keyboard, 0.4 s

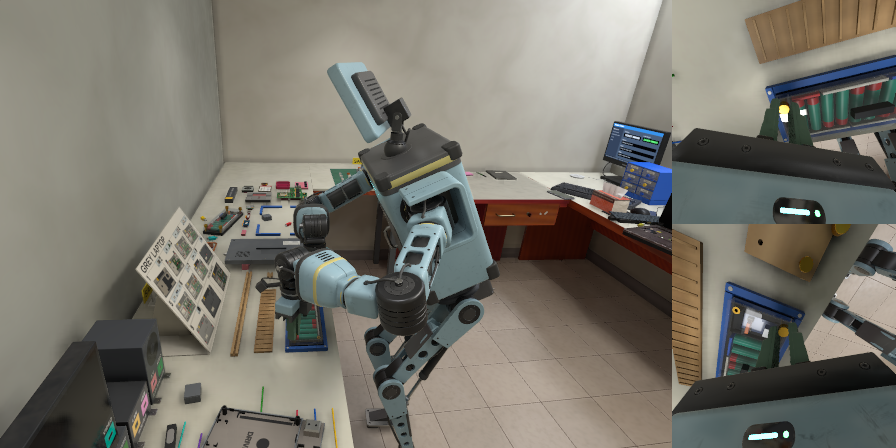R -44 684 1102, 1 100 -2, 75 1 66, 14. L -87 684 870, 0 100 0, 36 0 93, 14. Base. Camera 1530, 1 39 92, 100 -4 0

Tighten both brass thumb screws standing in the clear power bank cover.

R> a2 q13 j1 z15 L> w1 q12 z15
